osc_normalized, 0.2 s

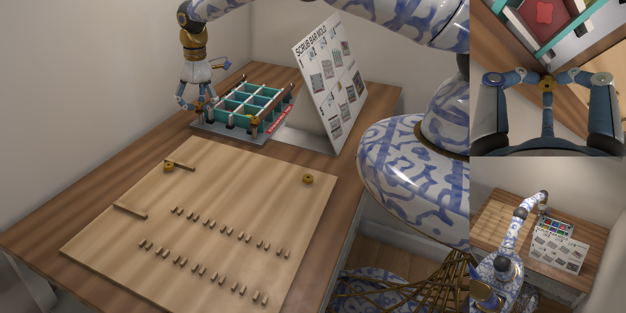R 685 -21 70, 0 0 -100, -37 93 0, 29, tips 0 -23 132, 19 11 133, -20 11 132. Base. Camera 170 684 522, 40 -70 -59, -87 -48 -2

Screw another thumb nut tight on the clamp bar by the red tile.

[0.001, -0.004, -0.003, -0.002, 0.000, 0.653, 0.60, 0.000, 0.000, 0.000, 0.000, 0.000, 0.000, 0.000, 0.000, 0.000, 0.000, 0.000, 0.000]
